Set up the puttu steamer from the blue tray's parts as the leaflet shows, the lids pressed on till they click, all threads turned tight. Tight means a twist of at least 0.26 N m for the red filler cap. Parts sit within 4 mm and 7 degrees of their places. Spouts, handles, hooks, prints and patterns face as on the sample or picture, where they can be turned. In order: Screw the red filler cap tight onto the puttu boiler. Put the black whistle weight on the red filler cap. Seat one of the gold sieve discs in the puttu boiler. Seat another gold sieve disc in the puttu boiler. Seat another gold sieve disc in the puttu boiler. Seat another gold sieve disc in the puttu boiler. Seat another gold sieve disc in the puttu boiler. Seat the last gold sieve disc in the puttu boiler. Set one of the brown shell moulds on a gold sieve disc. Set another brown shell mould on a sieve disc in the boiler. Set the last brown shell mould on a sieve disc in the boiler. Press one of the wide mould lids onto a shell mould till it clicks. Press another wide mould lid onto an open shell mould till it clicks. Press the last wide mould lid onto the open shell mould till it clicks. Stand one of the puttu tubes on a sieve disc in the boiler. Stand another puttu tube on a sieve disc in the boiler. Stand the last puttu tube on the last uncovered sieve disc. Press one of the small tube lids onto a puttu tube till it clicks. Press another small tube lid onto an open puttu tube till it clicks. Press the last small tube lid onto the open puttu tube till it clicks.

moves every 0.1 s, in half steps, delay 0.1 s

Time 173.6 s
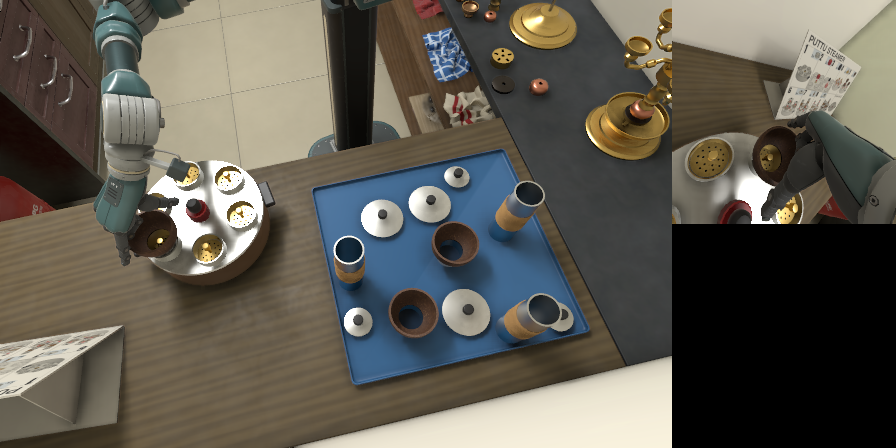C565 R404662327500600501445501417085t511479619i519613621m507545563r489543556l478542551e393620427

Ri502500500
hold
Ri501500500
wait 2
R502494504
R502486504
R502476502
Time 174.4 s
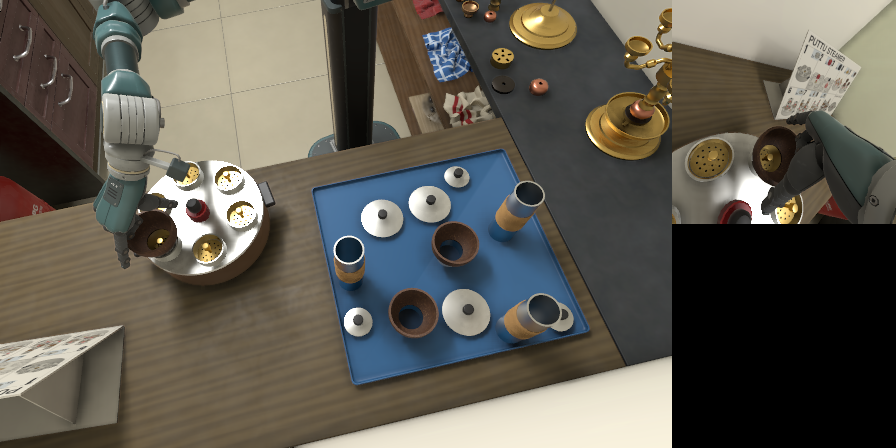C565 R404661327500600501445501417084t512480620i522614620m507545563r489543556l478542551e392620427

R506464500
R531446494
R561438486
R594452477
R614476470
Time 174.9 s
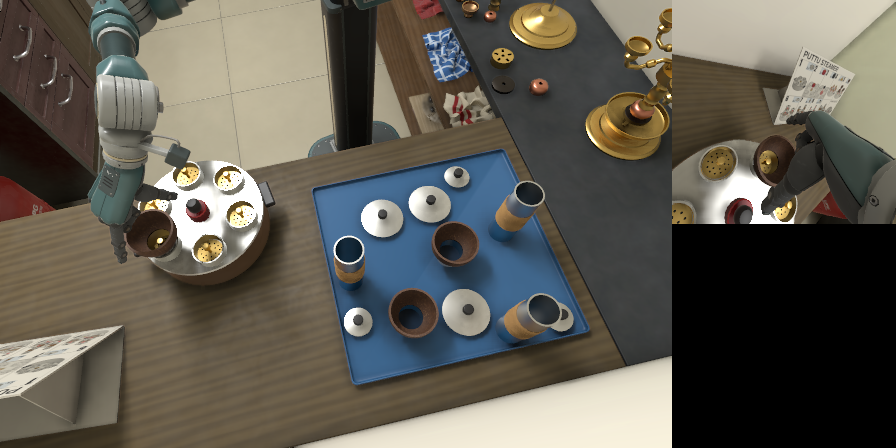C565 R410651325500600501445501417084t512480620i522614620m507545563r489543556l478542551e394617422

R625494467500498500500
R627502467
R627504469e550454423
R627504469
R625500467
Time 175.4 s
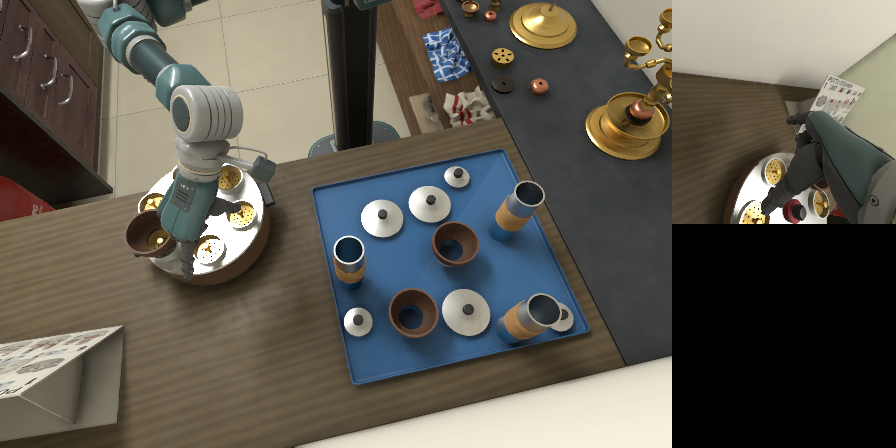C565 R442649316499600501445501416084t512480620i522614620m507545563r489543556l478542551e404606402

R625504467500498500500
R625504469
R625504469
R627504469498498498500e597478437
R627506469e602482443
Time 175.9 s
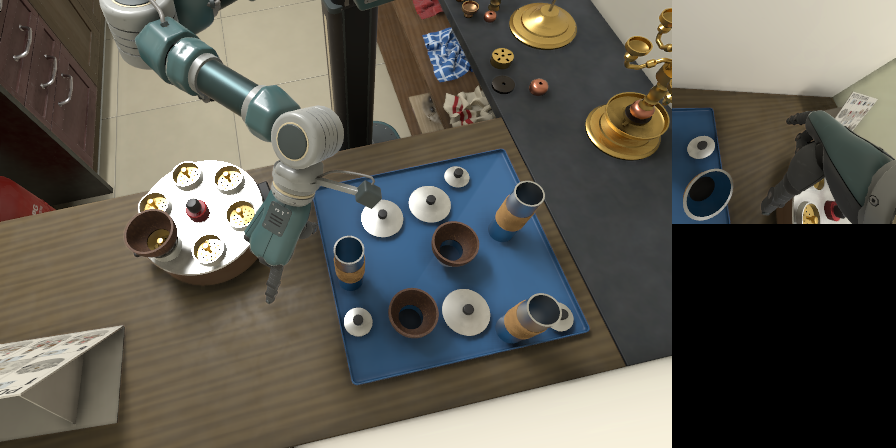C565 R475650307499600502446501416084t512480620i522614620m507545563r489543556l478542551e425597382

R625512469
R623520469500498500500
R618536471
R608552472
R586568478
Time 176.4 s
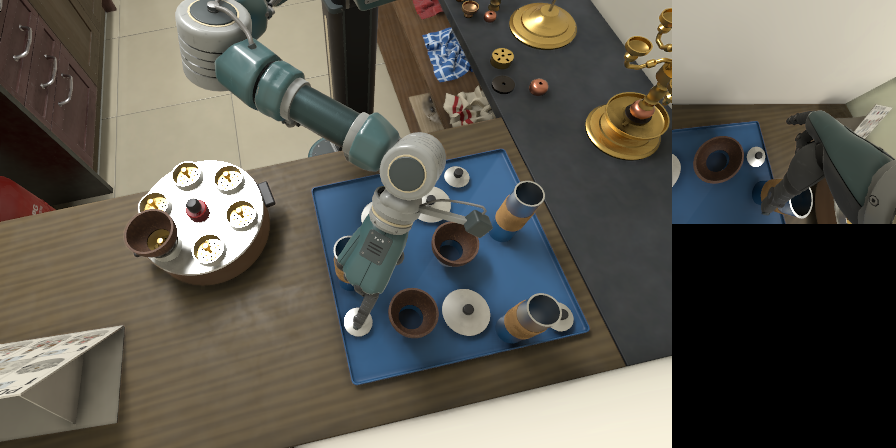C565 R508655298500600502447501415084t512480620i522614620m507545563r489543556l478542551e454596368

R561576486
R533568494498498498500
R514552499
R504528500
R502510502
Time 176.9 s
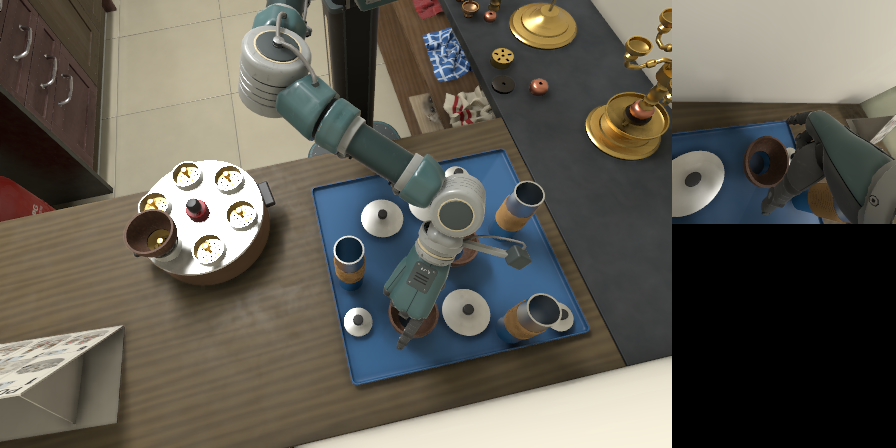C565 R522674294501600501448502415084t512480620i522614620m507545563r489543556l478542551e470606365

R502500502
hold
hold
hold
R500512506500500502500
R497524508
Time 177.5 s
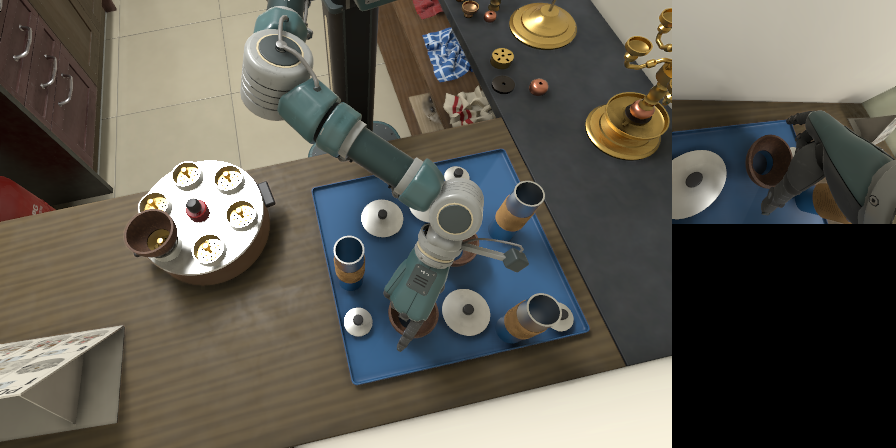C565 R522674293501600501448501415084t512480620i522614620m507545563r489543556l478542551e470606364

R499530508
R500526506
R500522504
R500516502498502502500
R502510502
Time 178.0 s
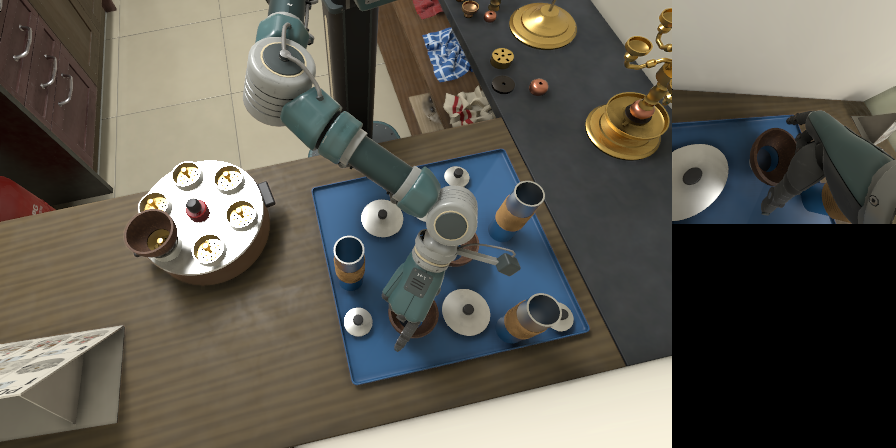C565 R522682294500600501448501415084t512480620i522614620m507545563r489543556l478542551e470609364

R502502504500500500500
hold
hold
R502500502t503510504i493489504m500499512r501497510l501497509
R502502502t503512505i493487505
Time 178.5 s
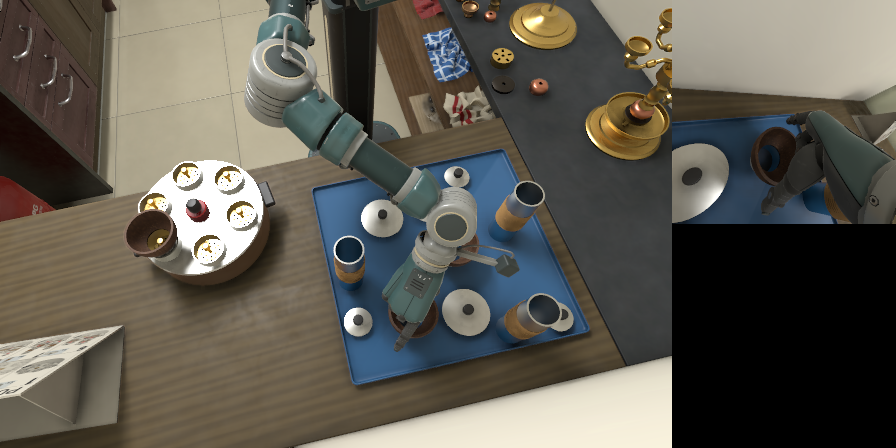C565 R522682294499600501448500415084t512481620i521614621m507545563r490543556l478541551e471610364

Rr500498508
R500500504
Rt501506500
R500498502t500511502i500492502m500500499r500500499l500501499
R500496502t500520503i500481503m500500497r500500497l501500497
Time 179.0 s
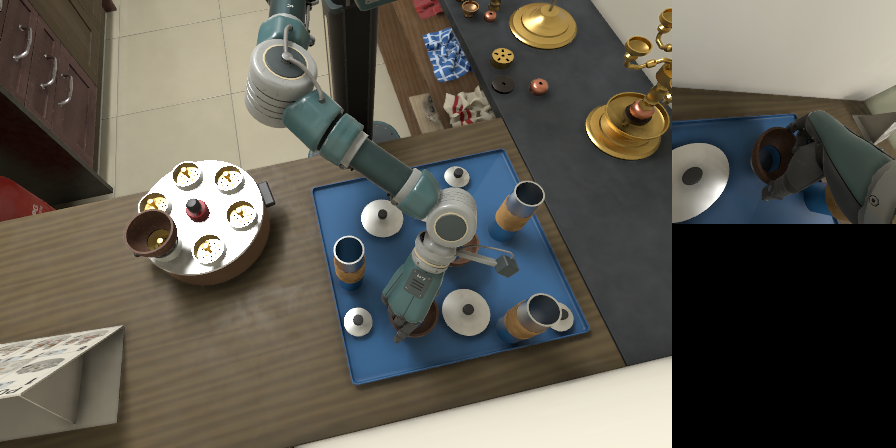C565 R522683294499600501448500415064t515494624i515601625m507544574r490540566l478539560e471610364

R502494502t500528503i501472503l501500497
R502494504i501475503m500500497r500500497l501501497
R502490504t501530503i501478502m500500497r500500497l501501497
R502474502i501480502m500500497
R502454502m500500497r500500497l500500498
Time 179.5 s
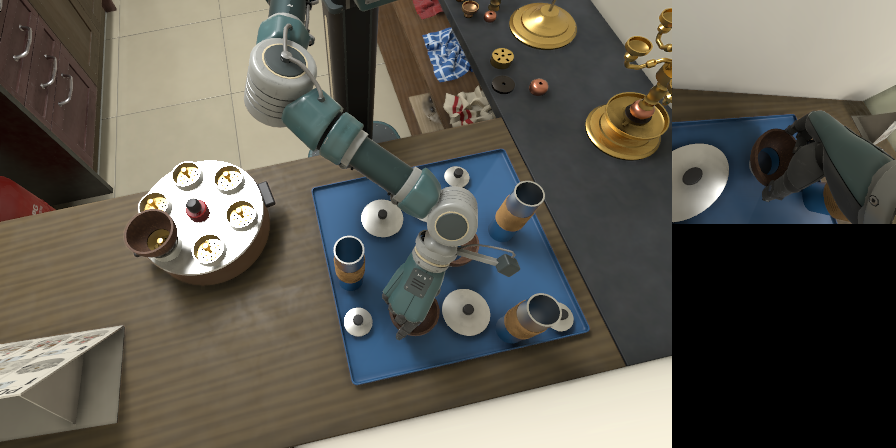C565 R522681294499600501448500415062t514492624i515595627m507544570r490540561l479540555e471610364

R500422502
R500390502t502530503m500500497r500501497l500500498
R498370506
R491366511i500480502m500500497l500501498
R468374524
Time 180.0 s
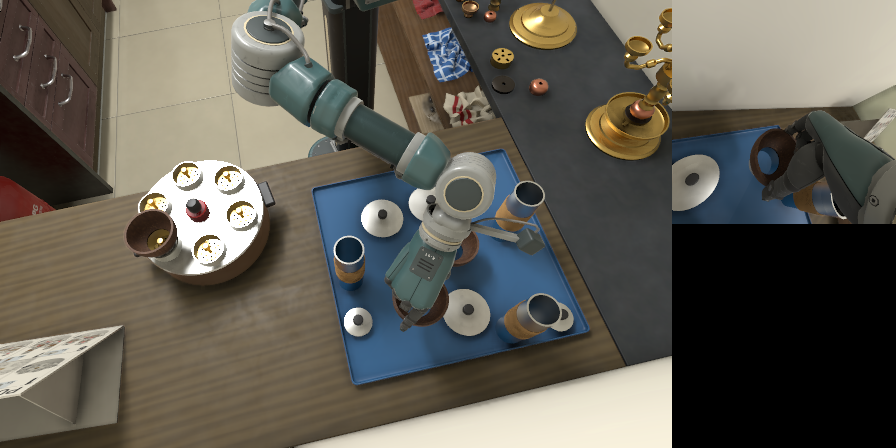C565 R522656295500600501448500415062t514492624i516595627m507544566r490541558l479540553e468599365

R439390540m500501498r500501499
R412418556
R397442567e387474538
R390466574t502531503m500500499r499501499l500501499e380488547
R388482576
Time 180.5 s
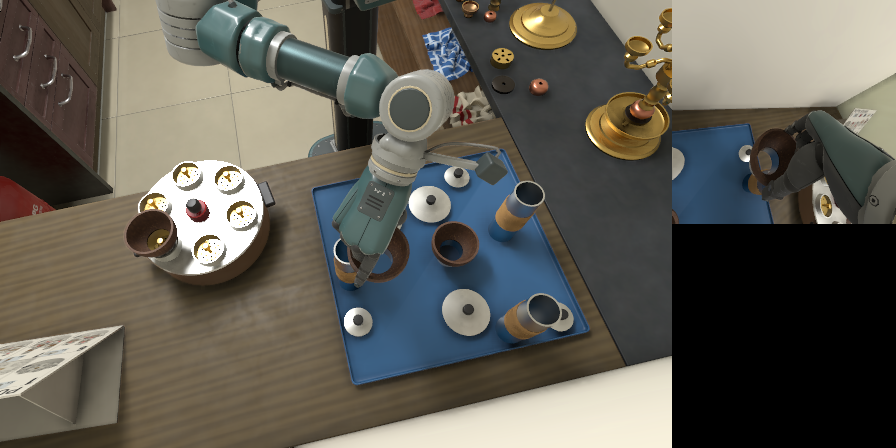C565 R499633309500600500448500415063t515492624i516595627m507545563r490542556l478541551e441587375

R386496576
R386502576
R386506576
R386506576
R386508576
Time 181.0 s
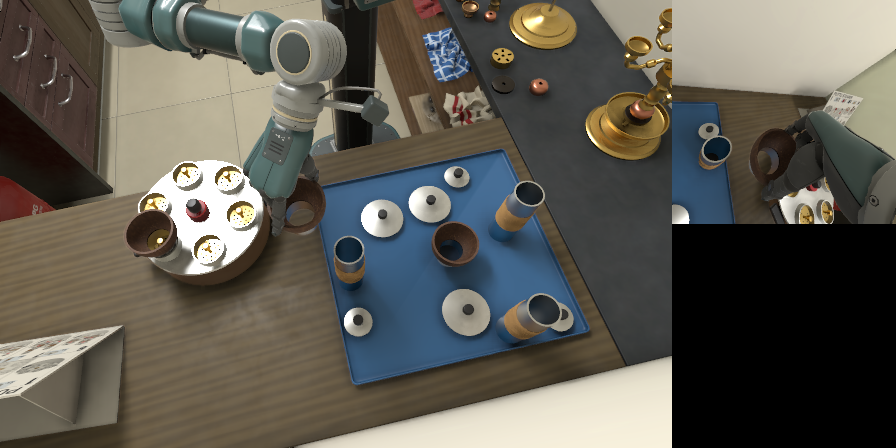C565 R471633327500600500448500415063t515492624i516595627m507545562r490542556l478542551e417593390

R386508576
R386508576
R386506574
R386506574
R386508576e470598610
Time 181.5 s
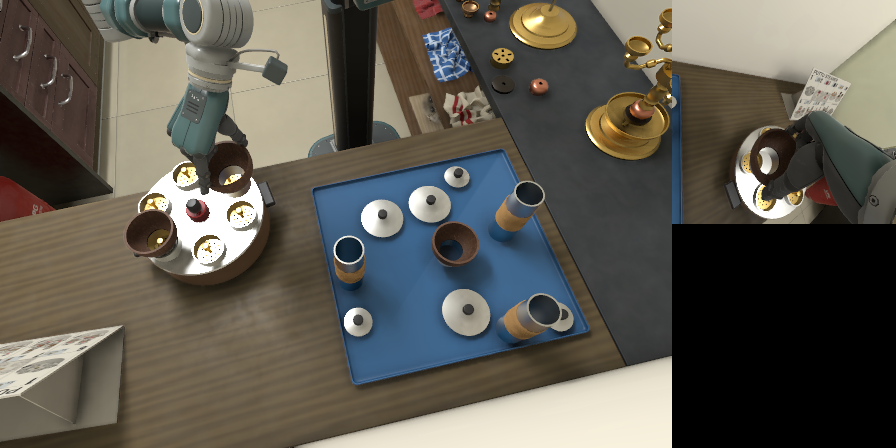C565 R441635346500600500448500415063t515492624i516595627m507545562r490542556l478542551e396613416

R388514576502500498500e481590615
R395526570e487564627
R407546561
R428562549
R460562529
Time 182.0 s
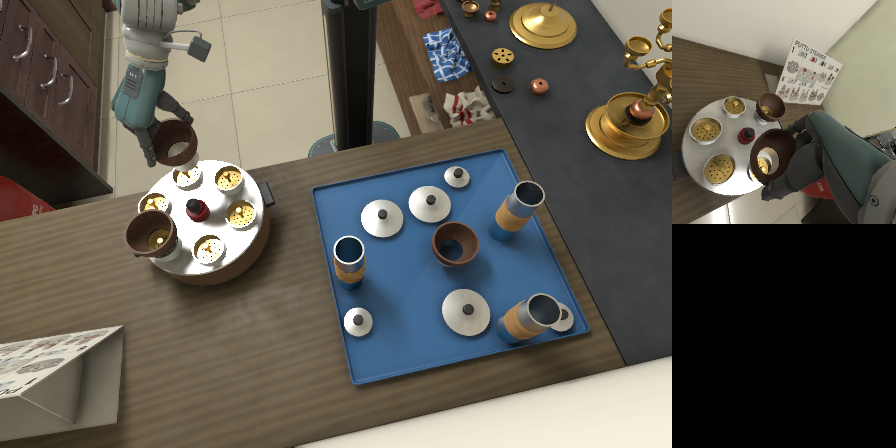C565 R413643364501600501448502415063t515492624i516595627m507545562r490542556l478542551e391632447

R485552511e509522543
R500530500
R502512498
R502502500
hold
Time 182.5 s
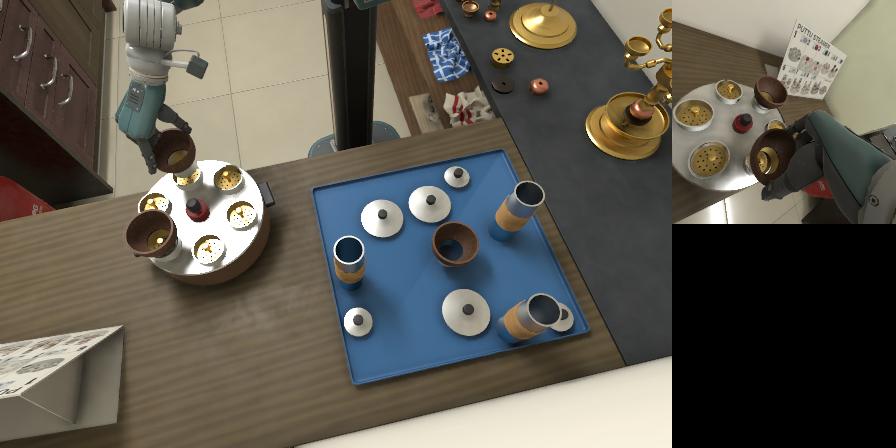C565 R409653366501600501448502415063t515492624i516595627m507545562r490542556l478542551e393637458

hold
R500502498498500502500
R500504496
R500506496496500502500
R500508496t502532503i500481502r500501500
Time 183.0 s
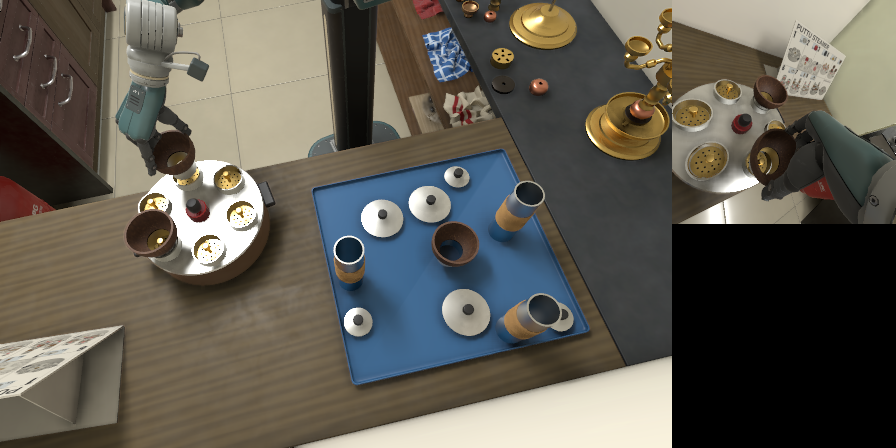C565 R409654366500600500448500415063t515492624i516595627m507545562r490542556l478542551e393637458

R502514498
R502516500
R502520500
R502522500e503510510
R502520500
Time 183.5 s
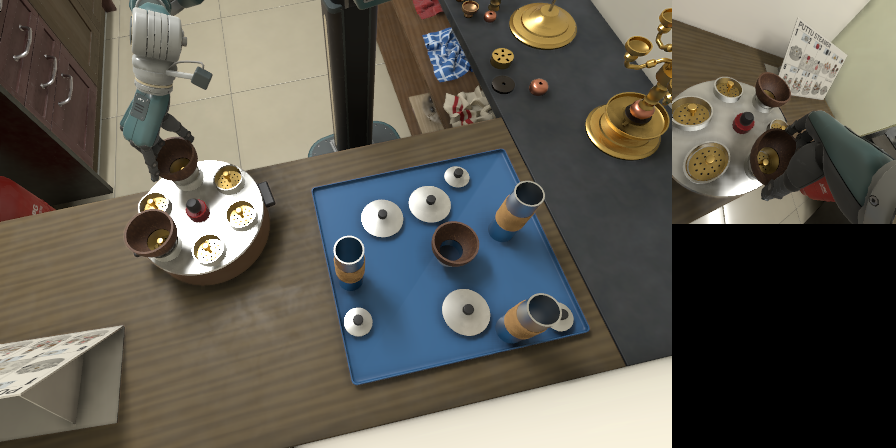C565 R409658365500600499448499415063t515492624i515596627m507545562r490543556l478542551e394638460

R502516500
R502510502
hold
Rt500532503i500481502
hold
Rt497502500i500498500
Rt496484493i503508498
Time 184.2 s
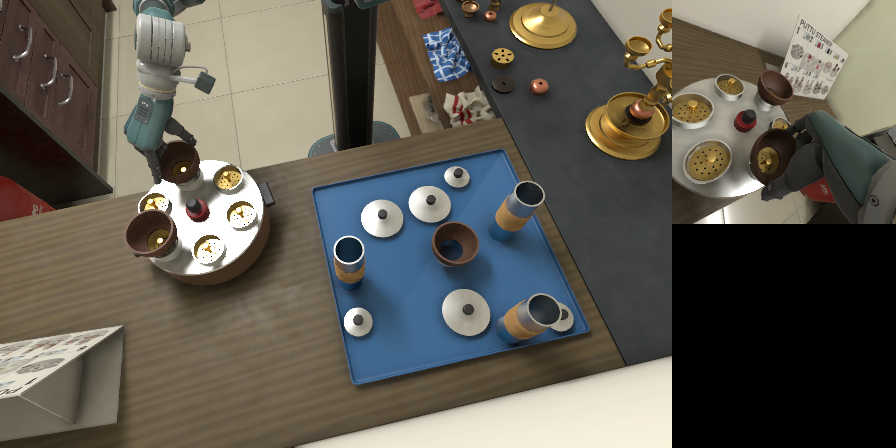C565 R409660365499600498448498415063t515492624i515595627m507545562r490543556l478542551e394639461

Rt495481491i504508498
Ri505508498
Rt500498499i504508497
Rt501505503i501508497
Rt501506504i497508497
